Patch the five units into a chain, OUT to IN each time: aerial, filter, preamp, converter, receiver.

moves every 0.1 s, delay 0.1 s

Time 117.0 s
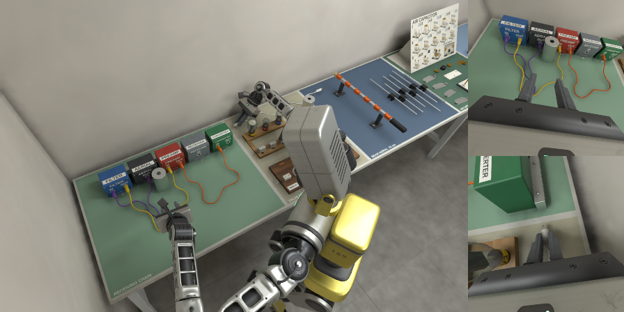C552 R506781521446577465446500584012e581745484 L445747383465558573590500543038e485709274

R502445503498502503500
R503445503498502503500
R504446504497503505500e499482505
R506446505496505506500e500484504
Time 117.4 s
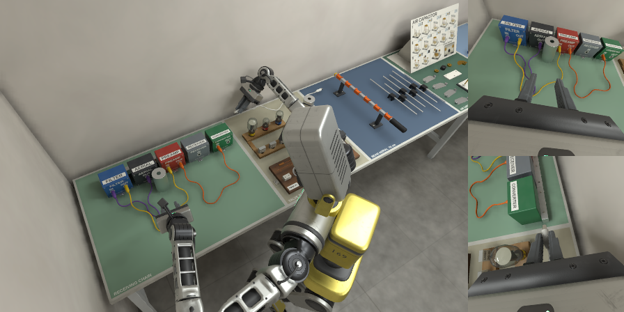C552 R507759522443574465448500585013e582737487 L445746383465558573590500543038e485709274

R507446506495506508500
R508445507495507509500
R508446508495508511500
R509446509495509512500
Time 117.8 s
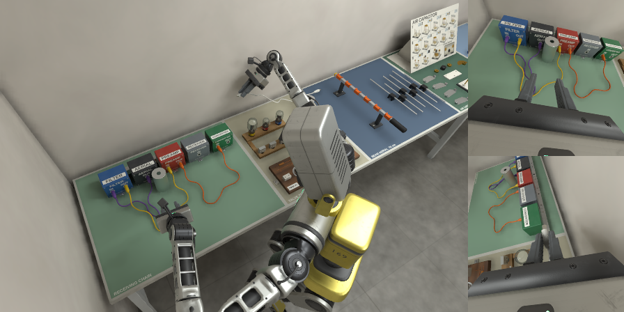C552 R510735525432565466455500589013e583730489 L445746383465558573590500543038e485709274

R508445509495510512500
R508445509496510512500
R508445509497510512500
R508445509497510512500e500486501
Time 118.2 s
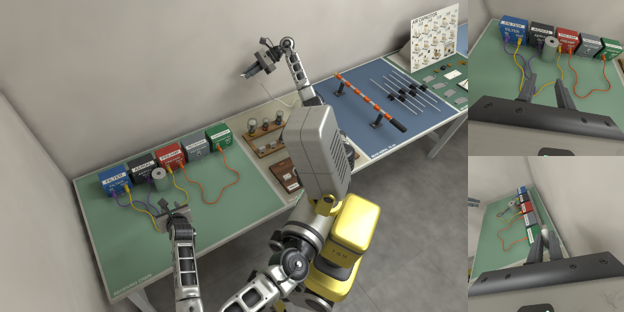C552 R514711529417549473469500595013e586724490 L445746383465558573590500543038e485709274

R508444509497511513500
R508445509497511513500
R509444510498511514500
R508444509499511514500
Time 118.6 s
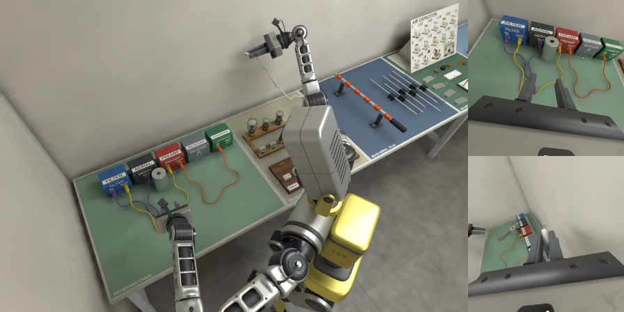C552 R517687532406532485484500599013e587718491 L445747383465558573590500543038e485709274

R506444508500510514500
R505443506500510514500
R504443505500510515500
R503442503501509516500
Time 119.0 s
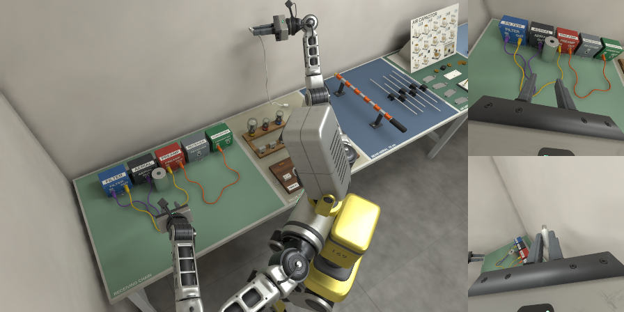C552 R520662536401511499499500600013e587710490 L445746383465558573590500543038e485709274

R501442501501508516500e490483495
R499442498501508516500e487483494
R497443495502508516500e487483494
R496443493503507516500e486484491
